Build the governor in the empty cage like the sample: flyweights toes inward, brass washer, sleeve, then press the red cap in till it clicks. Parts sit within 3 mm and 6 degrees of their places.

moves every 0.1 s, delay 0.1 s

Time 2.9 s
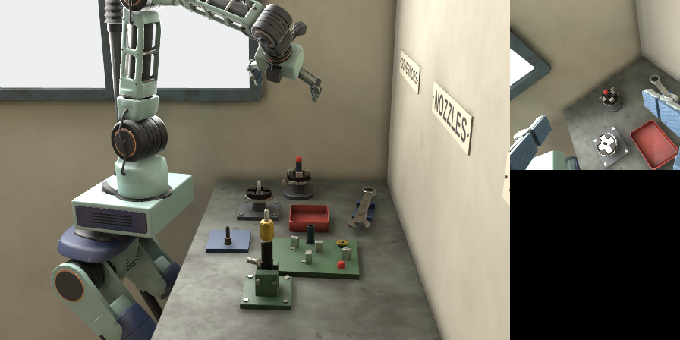C518 R519574634516562576591520464138e436514627

hold
B500499500
B499495500
B497489500
B496484500
B495479500
B494475500
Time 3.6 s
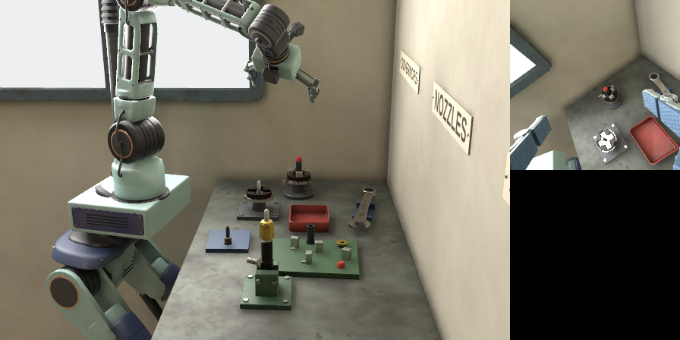C518 R517574630516563576591520464138e434514624

B492472500
B492468500
B491466500
B491465500
B491464500
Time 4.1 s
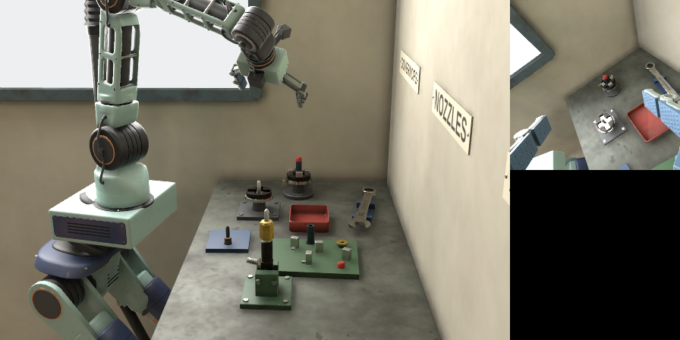C518 R509574616516562576591520464138e425514610

B491464500
B491464500
B491466500
B492468500
B493471500
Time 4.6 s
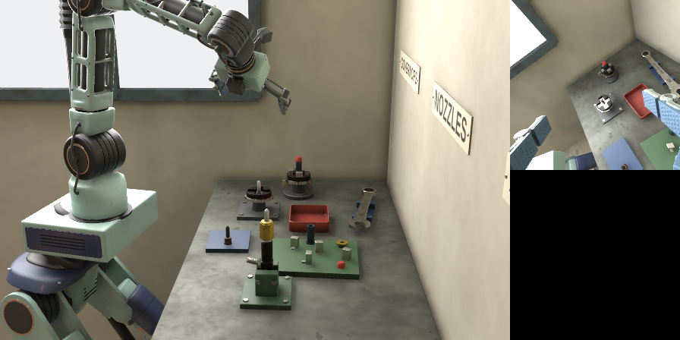C518 R498574599516562576591520464138e414514593

B494474500
B494478500
B495483500
B497488500
B499493500
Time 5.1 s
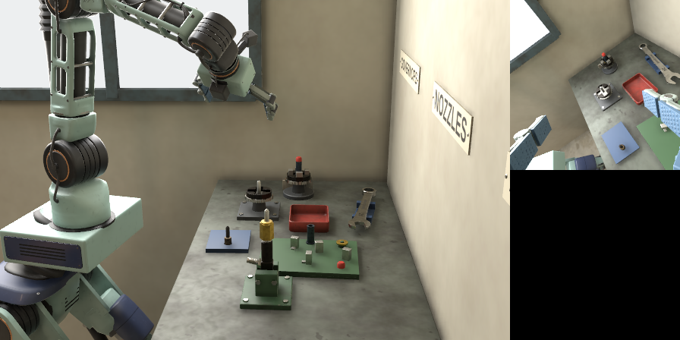C518 R491574587516562577591520464138e407514581

hold
hold
hold
hold
hold
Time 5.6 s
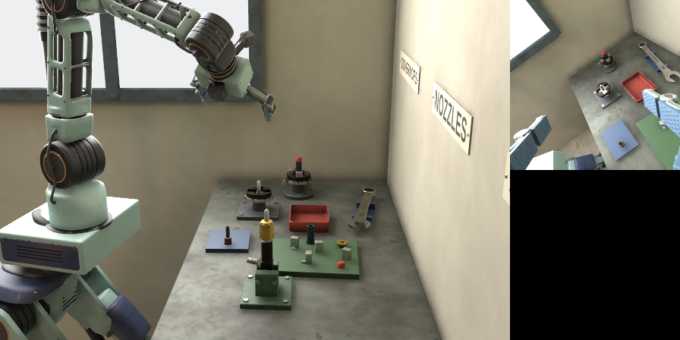C518 R490574586516562576591520464138e406514579

hold
R502502500
R507507501500502500500
R513512502499503500500
R518517503499504500500
R522522503499506499500
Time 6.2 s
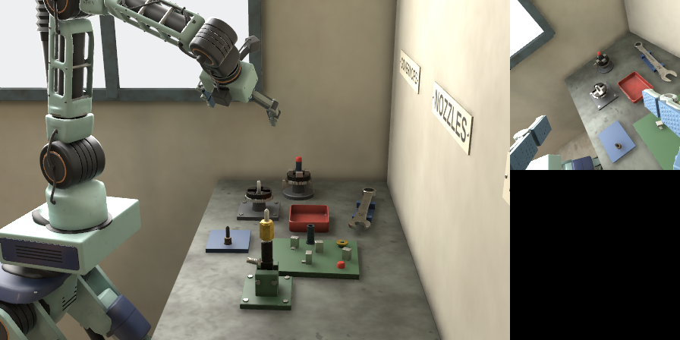C518 R494578586518563575590520462138e408514579

R526527503499508499500e508502492
R529531504499509499500e510503489
R532534503498510499500e511503489
R533537504498512499500e512504488
R532539504498513500500e512505486
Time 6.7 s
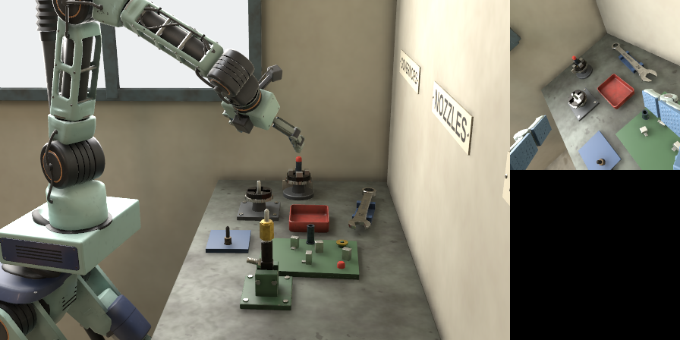C518 R510594588530564571583518448138e414516574

R532540504498514500500e511506484
R531540504498515499500e510506482
R527538503498516499500e508506481
R524536502498517499500e507507479
R520532501498518499500e505508478
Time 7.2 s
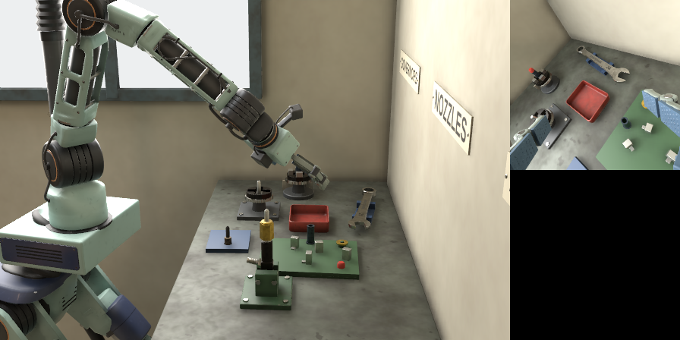C518 R526615590547566559567517428138e421519563

R517528499497518500500e503509476
R513523498497518500500e501510475
R509517496497517499500e498510475
R504512494497517499500e496511474
R501506492497517499500
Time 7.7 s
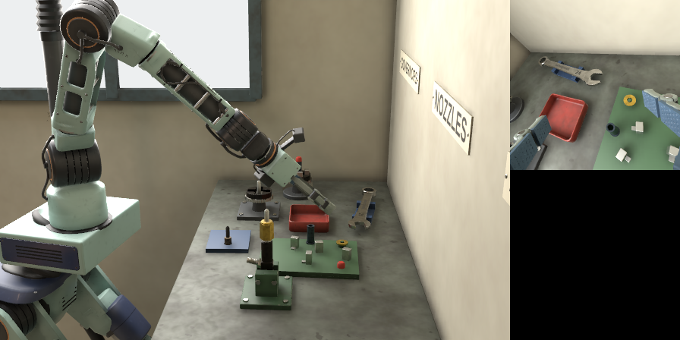C518 R533628589563568538540513409138e422525550

R499502489497516499500
R496497487497515499500
R494494486497514498500e490509481
R492491485496514498500e490510481
R492489483497513498500e489510481
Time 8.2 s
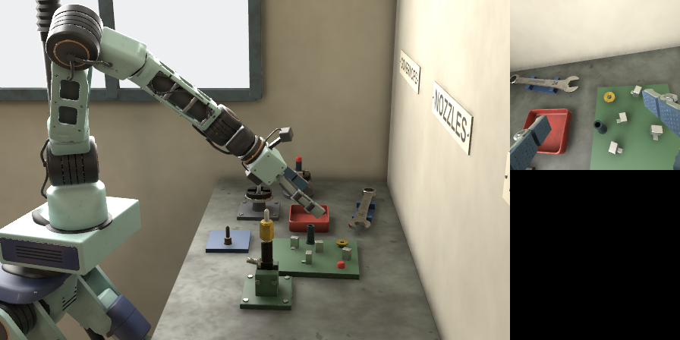C518 R531628583573567514513507401138e418531537

R491488483497511498500e489509483
R490488484497510498500e490508485
R490489485497509498500e491507488
R492490487498507499500e492506491
R494492490498506499500e494505493
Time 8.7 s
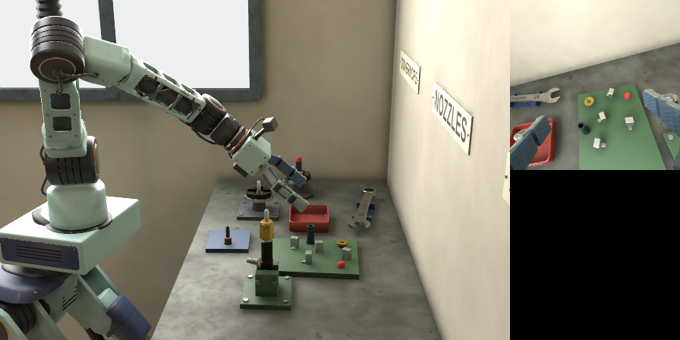C518 R525621574576565496493502400138e412535529

R495494493499504499500e495503496
R497497496499502499500e497502497
hold
hold
R500499501
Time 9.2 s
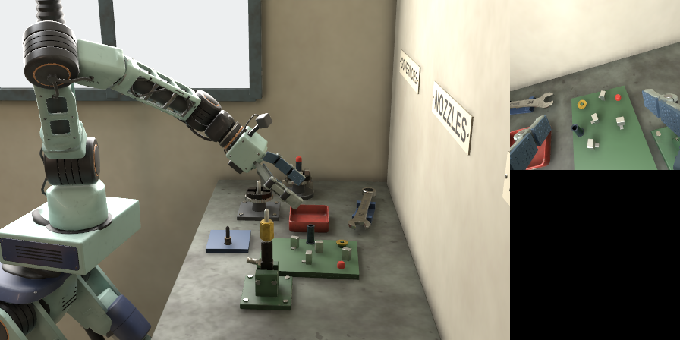C518 R524619571576564491488500401138e410537526

hold
R500500500500500500460
R502500500500498500460
R503499500500495501460
R504498499500494501460
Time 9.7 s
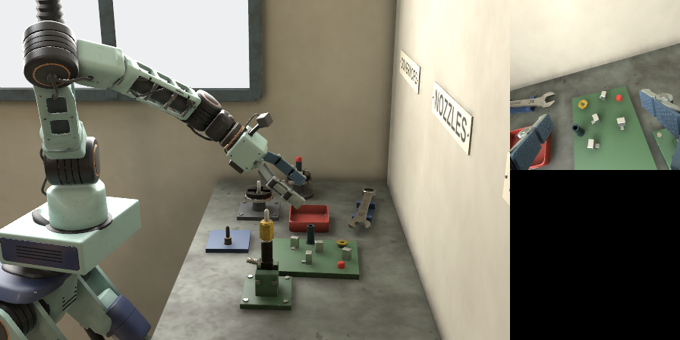C518 R524619572576564492490500400127e409537526

R505497499500492501460
R506498499500491501460
R506499499501490501460
R506500500500489501460
R506501499500488501500
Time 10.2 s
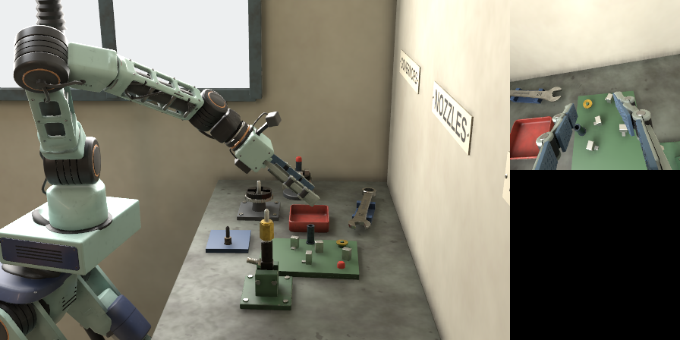C518 R527618571575566505507500400056e406538524

R506502500500487501500e499512488
R507502499500487501500
R507503499500486501500
R506505499499486501500
R504506499499485501500
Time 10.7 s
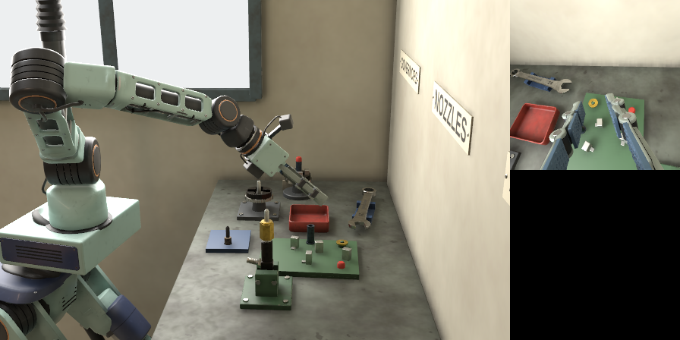C518 R530619571570568523531500405038e406547516

R504506500499483502500
R504507500498482502500
R504508500498482501500
R503508500498482501500
R503508500499481502500
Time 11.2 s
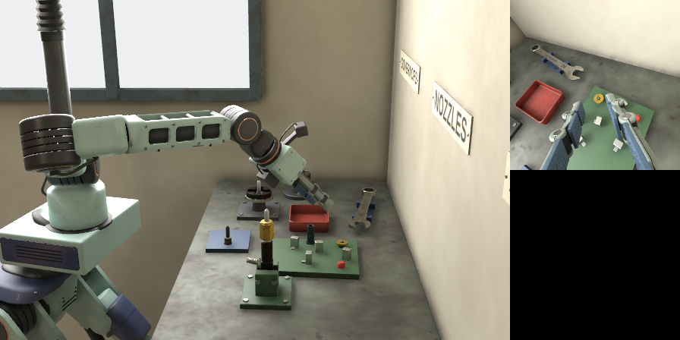C518 R532623570557570542559500419038e412571503

R503508500498481502500
R503509500498482501500
R502508500498483501500
R502509500498482501500
R502509500498482501500
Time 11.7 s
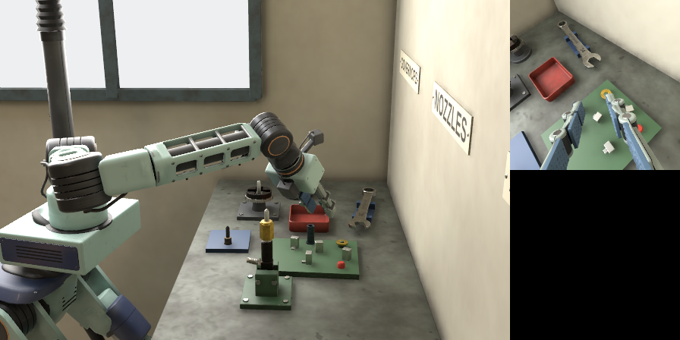C518 R534628570538573556583500444038e424587501

R502509500498482501500
R501509500497482501500
R501510500497482500500
R501510500498482500500
R501510499497482501500
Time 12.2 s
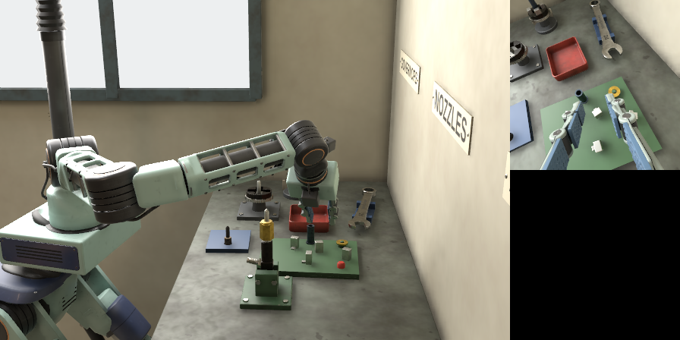C518 R534633570516576563597500476038e438594506

R502511499497483501500
R502511500497484500500
R501509500498487500500
R501506500498491500500
R500503500499495500500
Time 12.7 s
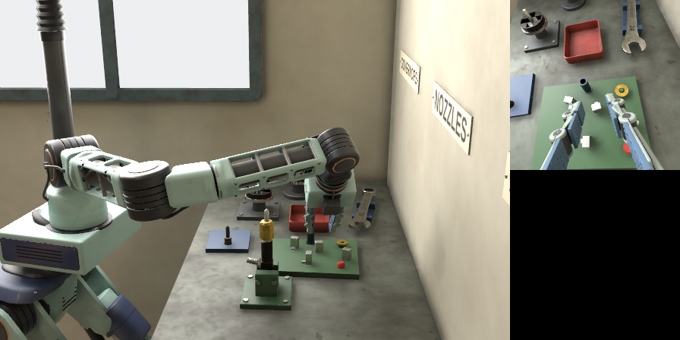C518 R535638570497578562600500505038e450596514

R500501500
hold
hold
hold
R500508503
R499516507500499500500
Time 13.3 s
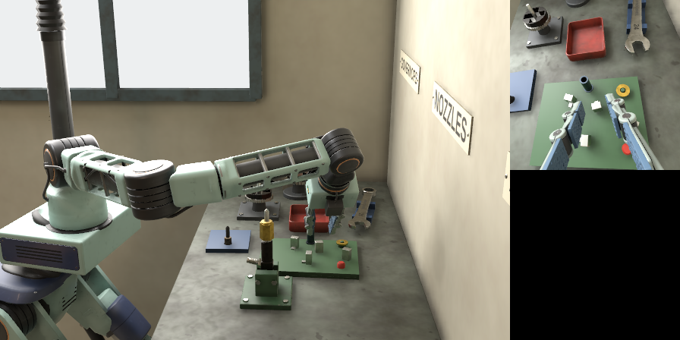C518 R535639570495579561600500508038e452596515

R499518507
R500514504
R500510502
R500508501
hold
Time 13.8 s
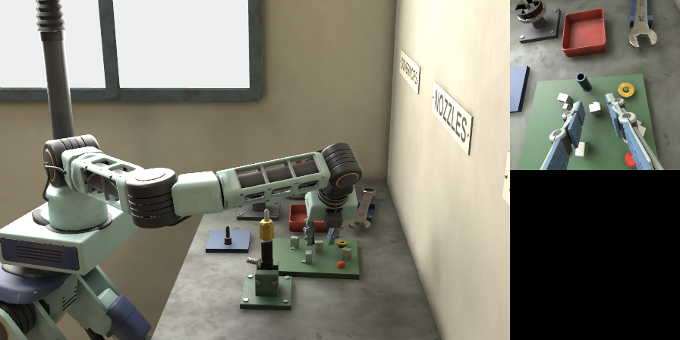C518 R535647573494579561600500509038e453600515

hold
hold
R500500500500500500463
hold
hold
hold
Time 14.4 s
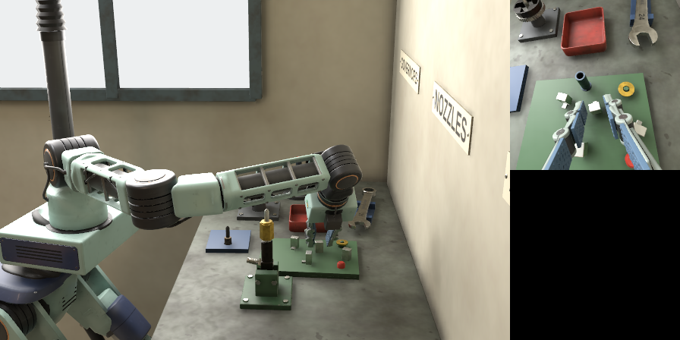C518 R535647573494579561600500509025e452600515

hold
hold
R500494500
R500482500
R498469506
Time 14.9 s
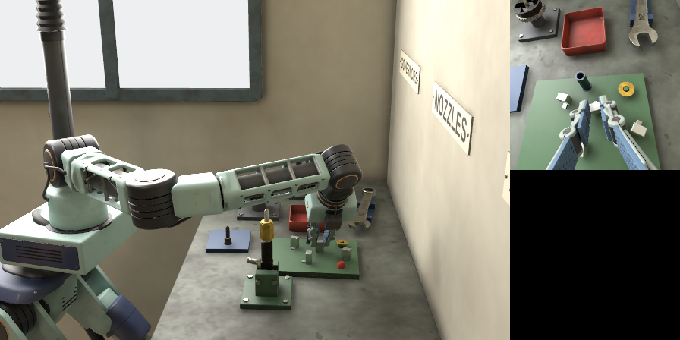C518 R535647573494579561600500509017e452600515

R494460517
R488462528
R483470538e497487500
R479480544501501500500e494492497
R475488547501503500500e494494496
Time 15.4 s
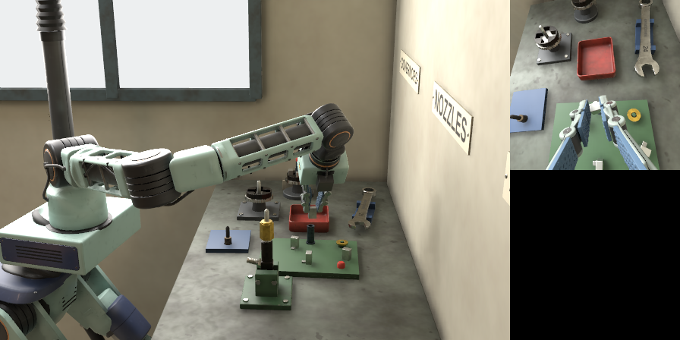C518 R530629584495579561600500509017e452590516

R472494548501505500500e492493495
R472499547501505500500
R471501547501505500500
R471502547501506500500
R470504545501506500500
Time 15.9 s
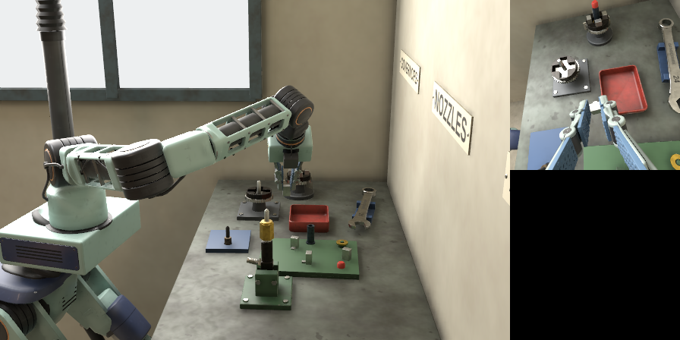C518 R516626610500579561600500501017e448585514

R469506543501505500500
R473506536501504500500
R479506527
R488504516500501501500
R495502506
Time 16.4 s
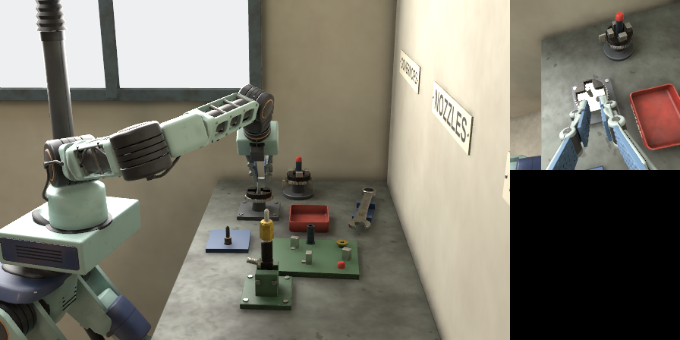C518 R502628631505579561600499492017e448578516

R499500501
hold
hold
hold
R500501500
R500503501501501499500
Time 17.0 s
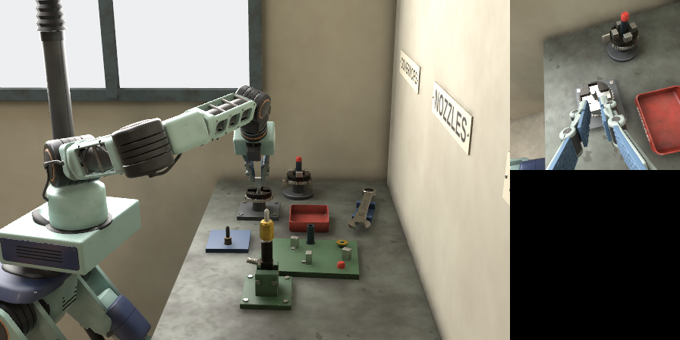C518 R501629633505579561600500492017e449577517

R500504503
R500504503
R500505503
R500505502
R500505502
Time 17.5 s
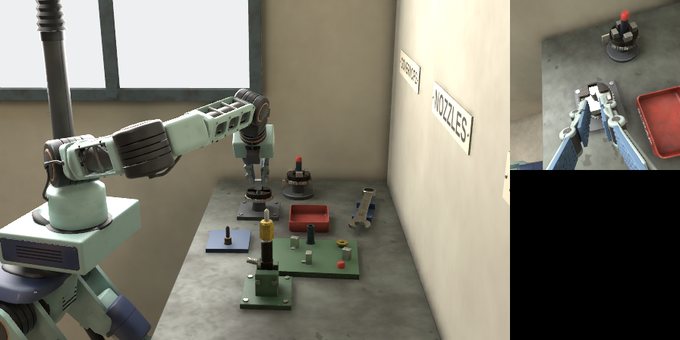C518 R500631634506579561600500491017e449578517

R500504502
R500504502
R500505502
R500505501
R500505500
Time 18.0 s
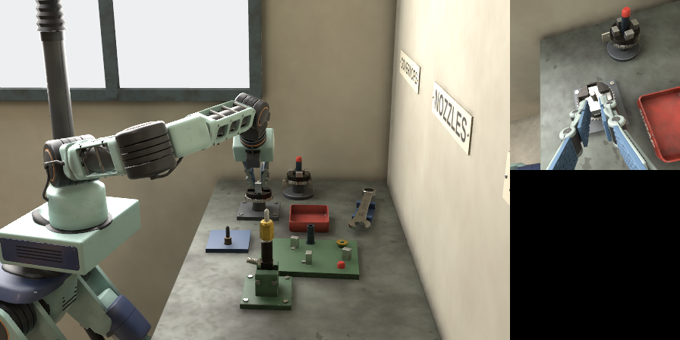C518 R501634635506579561600500491017e450578518

R500505500
R500505500
R500505500
R500505500
R500504500
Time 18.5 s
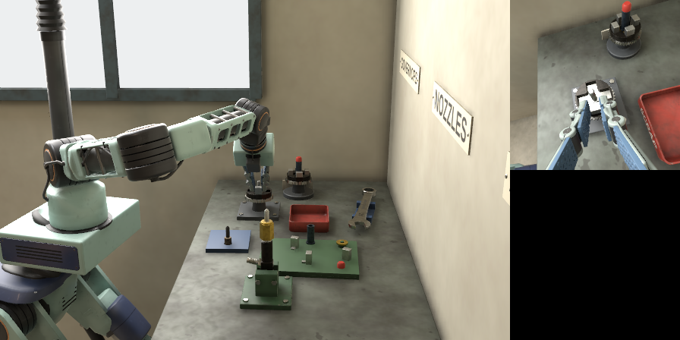C518 R501636635506579561600500491017e450579517

hold
hold
hold
R500500500500500500520
hold
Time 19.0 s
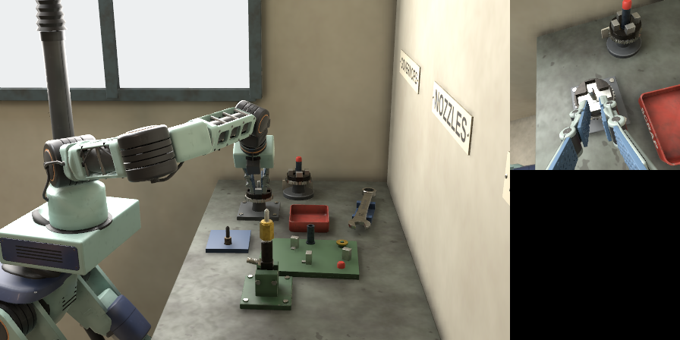C518 R501637635506579561600500491017e450580517

hold
hold
hold
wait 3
R500488500
R501477497500501500500
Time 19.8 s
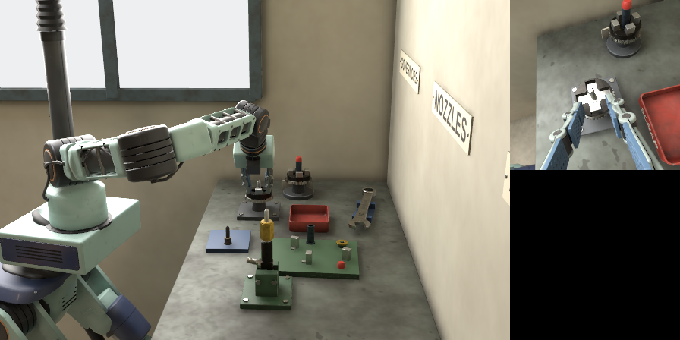C518 R501637635506579561600500491037e450580517

R509475484500504500500
R518482468500508500500
R521490457500510500500
R521497451499511500500
R521500448499512501500
